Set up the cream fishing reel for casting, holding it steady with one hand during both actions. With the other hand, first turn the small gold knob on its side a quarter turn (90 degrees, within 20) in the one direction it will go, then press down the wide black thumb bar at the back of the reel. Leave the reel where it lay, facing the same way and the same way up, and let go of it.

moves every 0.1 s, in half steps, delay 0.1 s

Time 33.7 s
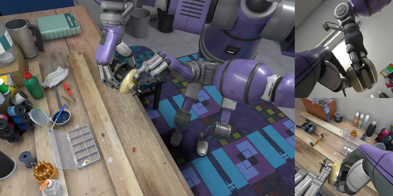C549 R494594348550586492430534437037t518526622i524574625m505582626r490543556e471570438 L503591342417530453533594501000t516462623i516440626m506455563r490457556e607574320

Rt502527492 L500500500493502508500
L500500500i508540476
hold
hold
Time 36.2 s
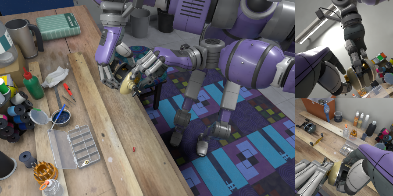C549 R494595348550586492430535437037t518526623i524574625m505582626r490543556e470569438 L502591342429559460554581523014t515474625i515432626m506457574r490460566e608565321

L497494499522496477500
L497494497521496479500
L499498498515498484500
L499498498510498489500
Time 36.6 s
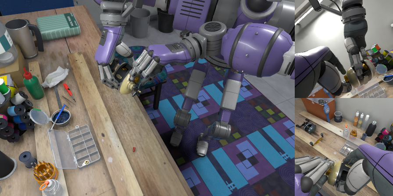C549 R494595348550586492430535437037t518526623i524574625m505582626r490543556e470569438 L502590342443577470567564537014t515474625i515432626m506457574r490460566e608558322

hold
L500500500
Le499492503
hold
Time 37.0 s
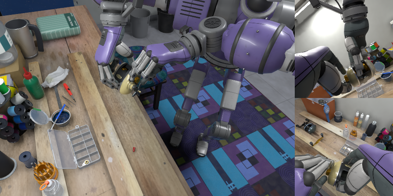C549 R494595348550586492430535437037t518526623i524574625m505582626r490543556e470569438 L502590342446580472569560540014t515474625i515432626m506457574r490460566e607557322

hold
hold
hold
Lt500497500i500505500
Lt500495500i500507500
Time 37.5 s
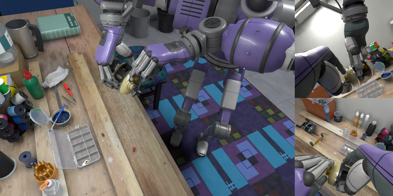C549 R494595348550586492430535437037t518526623i524574625m505582626r490543556e471569438 L502590342446580472569561540014t515474625i515433626m506457574r490460566e607556322

Lt500495500i501508500
Lt500495500i501508500
Lt500495500i501507500
Lt500495500i500502499
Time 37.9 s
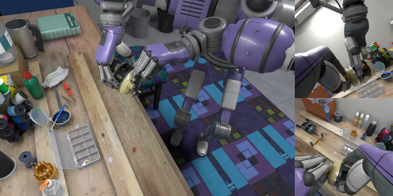C549 R494595348550586492430535437037t518526623i524574625m505582626r490543556e471569438 L502590342446579472569561540005t515468625i516441627m506457574r490460566e607556322

Lt500493497i501511496
Lt502479491i504525489m500500497r500500498
Lt504467483i508537480r500500497
L501500502t504464481i508538477m500500497
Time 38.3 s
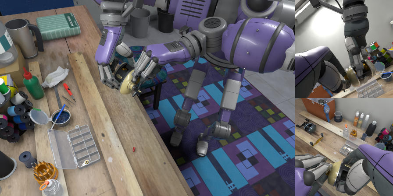C549 R494595348550586492430535437037t518526623i524574625m505582626r490543556e471569438 L502590342446579472569561540002t516466624i516442626m506457573r490460566e607556322

Lt504464482m500500497r500500497
Lm500500497r500500497
Lm500500497
Lm500500497r500500497
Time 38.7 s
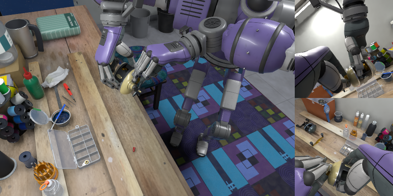C549 R494595348550586492431535437037t518526623i524574625m505582626r490543556e471569438 L502590342446579472569561540001t516465624i516443626m506456569r490459562e607556322

hold
L501500502501500502500m500500497r500499497
L503500501496500506500
L503500503490502511500m500500497r500499498
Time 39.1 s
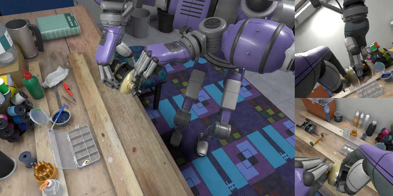C549 R494595348550586492431535437037t518526623i524574625m505582626r490543556e471569438 L502590342445579472568562540001t516465624i516443626m507456566r490459558e607556322

L503502503482504519500
L503504503478504523500
L506504504475504527500t503465482i508538477m500499499r499499499e501534493
L506504504473504528500
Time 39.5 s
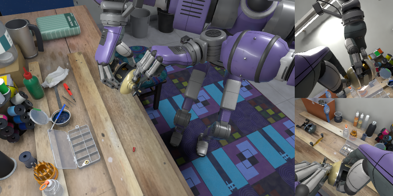C549 R494594348550586492430535437037t518526623i524574625m505582626r490543556e471569438 L502590342436568465561573531001t516465624i516443626m507456563r490458557e608561321

L504506505473504528500
L503506503477504526500e498534496
L503504503486504517500
hold
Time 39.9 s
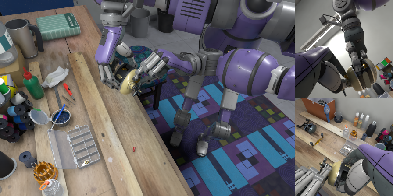C549 R494595348550586492430534437037t518526623i524574625m505582626r490543556e470570438 L503591342422545456544589513001t516464623i516442626m507455563r489457556e607569320

L501498502
hold
L501498502498500501500
L501500502494502505500
L501502502488502512500
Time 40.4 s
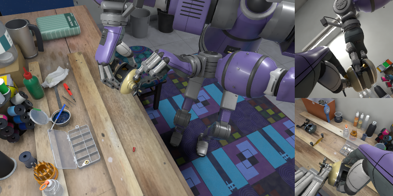C549 R494594348550586492431534437037t517526623i524574625m505582626r490543556e470570438 L503591343421542455542590511001t516465623i516442626m507455563r489457556e607570320

L503502501487502515500
L503502501488502512500t502474489i506531485e498510501
L501502502491502509500t500491497i502511496
Rt505526492i498487498m501477491 Lt500501500i500499500
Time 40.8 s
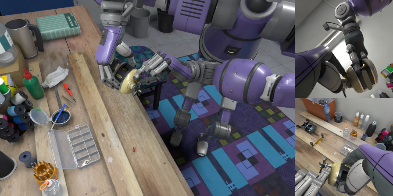C549 R494594348550586492430534437037t517526623i524574625m505582626r490543556e471570438 L503591343417531453534594503001t516465623i516442626m507455563r489457556e607574320

Lt500501500
Lt500502500i500499500
Lt500502500i500499499
Lt500505500i499495499m500500502r500501502
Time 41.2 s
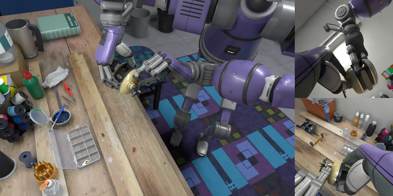C549 R494595348550586492430535437037t519526623i524574625m505582626r490543556e471569438 L503591343417530453533594502005t516467624i516439627m507455563r489457556e606574321

Lt500509500i499492498r500501505
Lt500509501i500494500m500501507
Lt500505501i500498500m500501504r501501506
Rt501526492 Lt500500501m500502505r501501505
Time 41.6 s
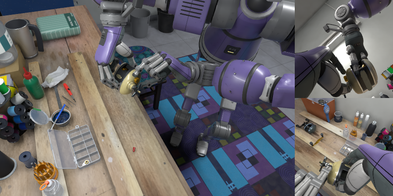C549 R494595348550586492430535437037t520526622i524574625m505582626r490543556e470569437 L503591343417530453533594502017t515476624i515432625m507456567r489458560e606574321

Lt500497500m500501504r500501505
hold
Lr500500501
Lm499499502
L502500499
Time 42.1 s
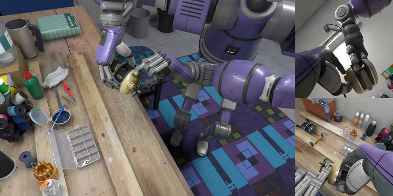C549 R494595348550586492430535437037t519526622i524574625m505582626r490543556e470569437 L503591343417530453533594502014t516474624i515432625m507457572r490460566e606574321

L508498503
L515494509m500500501
L526490514
R498500501498500501500 L535488519e515488493
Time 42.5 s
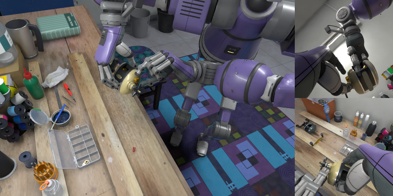C549 R494595348550586492430535437037t519526622i524574625m505582626r490543556e470569437 L505590344417530453533594502014t516474624i515432625m506457574r490460566e607574320

R491506509496502506500 L538492520e515488493
R479516521494504511500 L533498520
R463530535491508519500 L523512520503502497500
R452542544488510526500 L509524520506504493500
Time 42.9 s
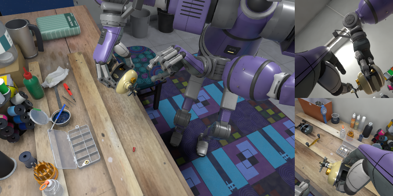C549 R491597351545589488427528438037t519526622i524574625m505582626r490543556e471571441 L513589348417530454533594502014t516474624i515432625m506457574r490460566e610572319

R447546548485512529500 L491538524510510489500e491510504
R446548549486512531500 L475552531514516483500e482508508
R444548550486512531500 L463562535516520477500e480510509
R444548550486512531500 L459564536517520475500e476510511
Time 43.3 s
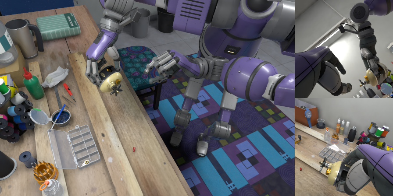C549 R478608360523594475418505443037t519526622i524574625m505582626r490543556e477576458 L510599354417542464543590506014t516474624i515432625m506457574r490460566e608575320

R445550552486512531500 L459562534518520476500
R445550552486512531500e556514569 L459564534520522476500e490540507
R446550549485512529500e554512559 L459564534519522474500e497564508
R448552546486512526500 L459564534519520474500e497574512
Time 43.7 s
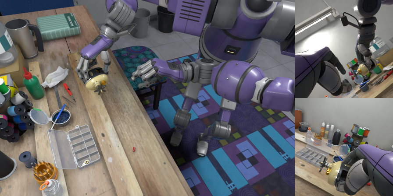C549 R465619371499593464415480451037t519526622i524574625m505582626r490543556e488581475 L501614363422561483560579510014t515474624i515432625m506457574r490460566e604580322

R455554541490508518500 L459562534518520476500e490566518
R462552533496504511500 L460558532517520479500e486556522
R471544522 L468548526514516483500e487540519
R483530515 L478532519510512489500e490528516
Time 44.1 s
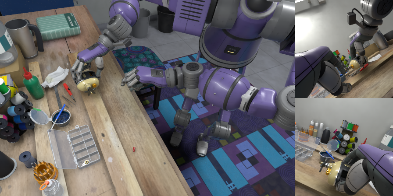C549 R455630378487590459416468457037t519526622i524574625m505582626r490543556e496585483 L492627370433574502574567509014t515474624i515432625m506457574r490460566e602594325

R493514508 L491516509504506494500e495518509
Le499506503
hold
hold
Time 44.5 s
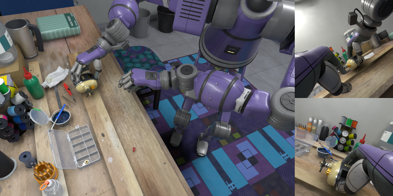C549 R454633380486590459416467457037t519526622i524574625m505582626r490543556e497586483 L491630372436577507577563508014t515474624i515432625m506457574r490460566e601598327

R499500498
R499504498
R499510498499500503500
R500512500
